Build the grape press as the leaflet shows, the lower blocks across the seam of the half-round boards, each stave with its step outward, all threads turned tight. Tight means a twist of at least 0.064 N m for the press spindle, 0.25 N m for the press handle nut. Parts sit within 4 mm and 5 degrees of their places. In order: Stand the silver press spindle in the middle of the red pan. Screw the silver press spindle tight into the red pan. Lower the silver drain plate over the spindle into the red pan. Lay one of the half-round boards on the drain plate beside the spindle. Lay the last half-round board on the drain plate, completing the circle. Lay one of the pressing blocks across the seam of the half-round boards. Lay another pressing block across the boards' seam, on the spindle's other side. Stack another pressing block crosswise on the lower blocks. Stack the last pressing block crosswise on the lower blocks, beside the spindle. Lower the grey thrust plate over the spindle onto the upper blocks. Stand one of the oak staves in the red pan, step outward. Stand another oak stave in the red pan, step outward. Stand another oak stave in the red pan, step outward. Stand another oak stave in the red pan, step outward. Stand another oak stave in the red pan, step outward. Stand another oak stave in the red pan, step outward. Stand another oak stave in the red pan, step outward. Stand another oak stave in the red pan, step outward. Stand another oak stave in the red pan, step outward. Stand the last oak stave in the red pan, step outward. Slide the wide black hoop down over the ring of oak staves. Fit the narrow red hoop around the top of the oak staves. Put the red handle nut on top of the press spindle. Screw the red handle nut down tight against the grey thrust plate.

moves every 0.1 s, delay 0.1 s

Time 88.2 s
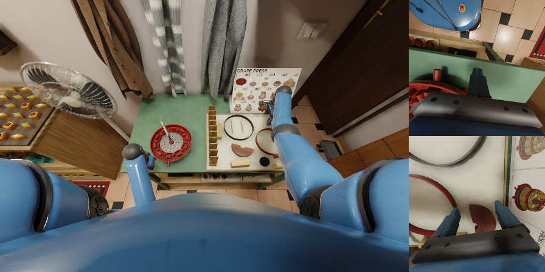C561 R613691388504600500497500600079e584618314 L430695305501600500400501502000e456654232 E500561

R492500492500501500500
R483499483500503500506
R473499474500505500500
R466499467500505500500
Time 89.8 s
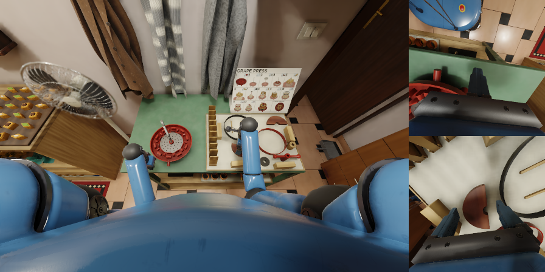C561 R557691335504600500528499596085e559654259 L430695305501600500400501502000e456654232 E500561

hold
R500508500
R500516499
R500517499
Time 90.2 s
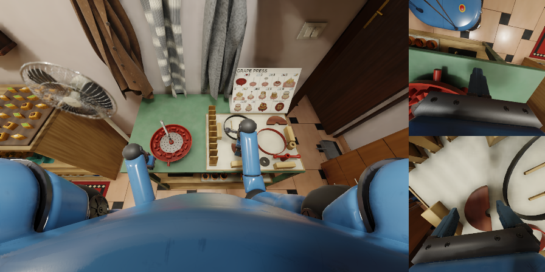C561 R557694335503600499528500596085e559654258 L430695305501600500400501502000e456654232 E500561

R500514499
R500509499
hold
hold
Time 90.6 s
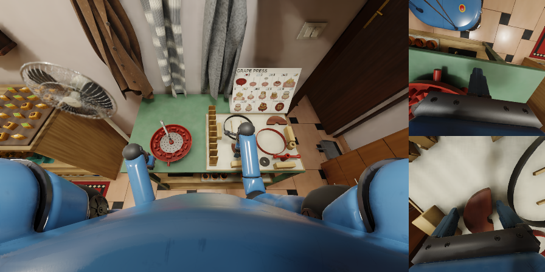C561 R557699334503600499528500596085e559654256 L430695305501600500400501502000e456654232 E500561

R500499500500500499469
hold
R500500500
hold
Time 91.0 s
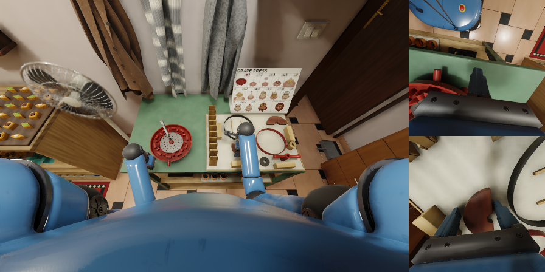C561 R557699334504600499528500596070e559654256 L430695305501600500400501502000e456654232 E500561

hold
hold
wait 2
R500488500500499501500
R498475502501496501500
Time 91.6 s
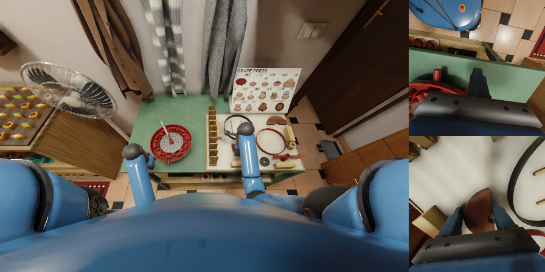C561 R557698334504600499528500596066e559654256 L430695305501600500400501502000e456654232 E500561

R491461508508486502500
R481451514514473504500
R472447518518462504500
R465449520520456502500
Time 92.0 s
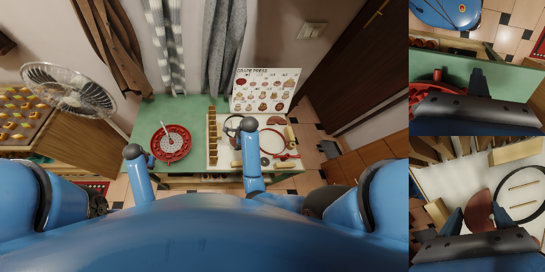C561 R551680339497599514499486599066e558654257 L430695305501600500400501502000e456654232 E500561

R459454520519452499500
R453461519516450495500
R448471516512450492500
R445480513509450490500
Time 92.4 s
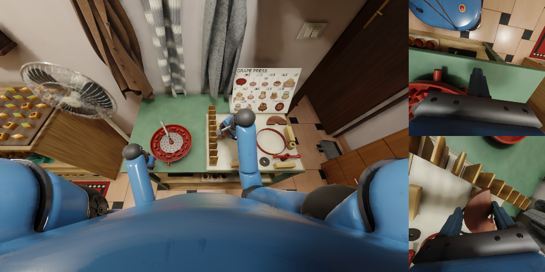C561 R532661347483593532433465565066e556653263 L430695305500600500400500502000e456654232 E500561

R444490510507451488500
R445499508505452487500
R448507506504454485500
R450513504504454484500
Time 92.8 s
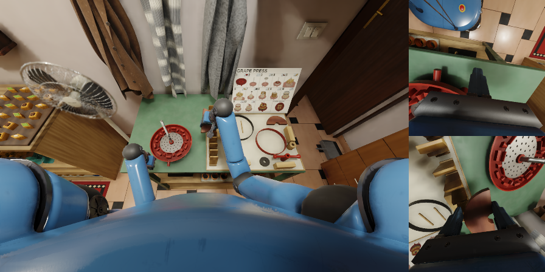C561 R507658352478594526402478497066e547649275 L430695305500600500400500502000e456654232 E500561

R451519503503454484500
R451524504501454485500
R451529504499452486500
R451532505497451487500
